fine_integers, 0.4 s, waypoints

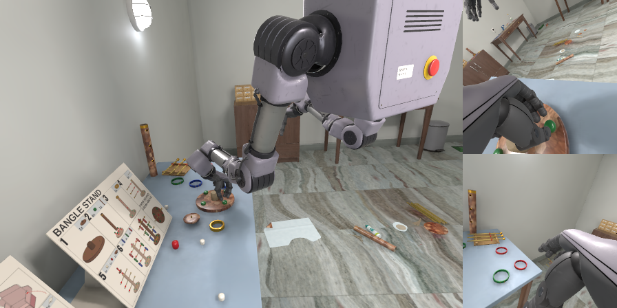R 640 -201 1013, 24 42 -88, 97 0 26, 96, tips 15 -12 123, 26 105 124, 5 106 125, -16 106 122, -40 102 103. L 497 181 814, -1 0 -100, -34 94 1, 15, tips 15 -31 124, 22 -62 125, 5 -60 125, -11 -40 66, -27 -37 59. Base. Camera -384 574 1380, 83 -42 -36, -47 -88 -7
63957,-20098,101253,-20086,-21373,-7286,9600,1503,-1207,12306,2592,10546,12442,500,10636,12531,-1611,10622,12173,-3973,10204,10317,49732,18147,81413,5456,-30851,-71,1548,1480,-3078,12402,2183,-6243,12511,500,-6009,12522,-1130,-4003,6590,-2700,-3739,5933,0,0,0

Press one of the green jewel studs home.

63941,-20110,101246,-20091,-21374,-7284,9600,1499,-1201,12307,2592,10539,12445,500,10631,12533,-1610,10615,12175,-3972,10200,10320,49636,18188,82141,9362,-29943,-103,351,1482,-3605,12404,2158,-5585,12516,500,-5172,12525,-1167,-4000,6604,-2659,-3747,5943,-2,2,-1
